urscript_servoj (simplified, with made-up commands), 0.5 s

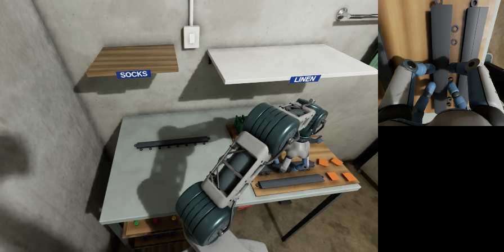R joints -31 92 38 77 6 66 160, 408 -323 859, -5 0 -100, -70 72 4, 45, tips 0 -30 156, 34 0 157, 0 33 157, -31 0 156. Torso joints 517. Base. Camera 23 150 1496, 73 -11 -67, -15 -99 0
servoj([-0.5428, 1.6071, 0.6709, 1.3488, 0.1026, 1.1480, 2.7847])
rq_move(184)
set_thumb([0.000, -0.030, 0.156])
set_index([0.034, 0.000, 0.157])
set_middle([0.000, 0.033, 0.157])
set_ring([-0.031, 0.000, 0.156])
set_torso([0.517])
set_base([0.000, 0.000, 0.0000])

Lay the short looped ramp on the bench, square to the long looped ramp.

servoj([-0.6611, 1.6624, 0.5608, 1.3817, 0.1309, 1.2152, 2.7307])
rq_move(208)
set_thumb([0.000, -0.021, 0.153])
set_index([0.016, 0.000, 0.150])
set_middle([0.000, 0.016, 0.150])
set_ring([-0.018, 0.000, 0.150])
set_torso([0.518])
set_base([0.000, 0.000, -0.0002])
